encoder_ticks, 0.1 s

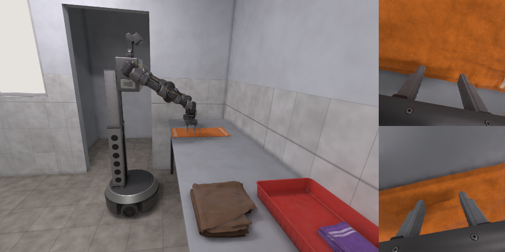R joints 54 -4 -43 19 -55 -51 -10, 600 -103 51, 0 0 -100, -100 -1 0, 58. L joints 59 -9 -52 5 -54 -40 -10, 600 94 52, 0 0 -100, -100 0 0, 58. Torso joints 934. Base. Camera 310 -1749 638, 16 94 -30, 99 -15 4
2661,1999,1557,2260,1417,1471,1930,58,2718,1940,1461,2106,1435,1596,1934,58,934,0,0,2048

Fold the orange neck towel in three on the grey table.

2664,1997,1554,2252,1419,1477,1928,58,2718,1940,1468,2105,1439,1591,1928,58,925,0,0,2048
